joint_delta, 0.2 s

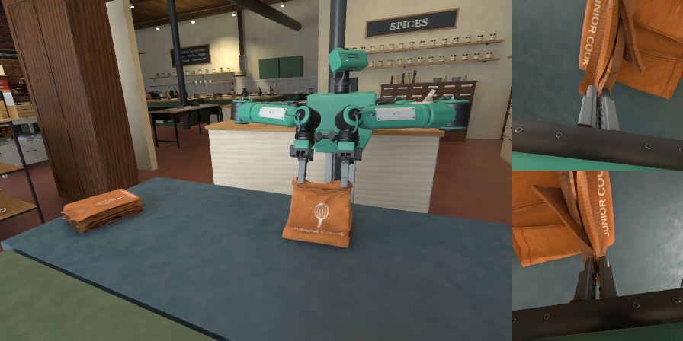R joints 99 22 -96 85 75 -77 -25, 733 -67 155, 44 0 -90, 90 0 44, 6. L joints 96 22 -91 85 72 -80 -25, 732 65 153, 44 0 -90, -90 -1 -44, 4. Torso joints 553. Base. Camera 1552 101 459, -89 -35 -30, -35 93 -5

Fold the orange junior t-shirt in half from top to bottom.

R509493509468491508478499 L512486507464491507473499 B500500500
